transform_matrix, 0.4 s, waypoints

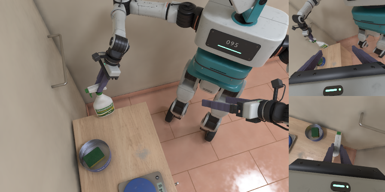R 494 -470 286, 41 -29 -87, -58 -82 0, 24. L 396 39 424, -22 -73 -65, -70 58 -42, 128. Camera 865 -33 1089, -46 -24 -86, -47 88 1
right matrix: 0.705 -0.579 0.410 0.494 -0.503 -0.815 -0.287 -0.470 0.500 -0.004 -0.866 0.286; gripper: 0.024
left matrix: -0.682 -0.697 -0.221 0.396 -0.358 0.582 -0.730 0.039 0.637 -0.419 -0.646 0.424; gripper: 0.128

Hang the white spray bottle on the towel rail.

right matrix: 0.671 -0.623 0.401 0.449 -0.530 -0.782 -0.328 -0.546 0.518 0.007 -0.855 0.308; gripper: 0.000
left matrix: -0.683 -0.697 -0.220 0.396 -0.358 0.582 -0.730 0.039 0.637 -0.420 -0.647 0.424
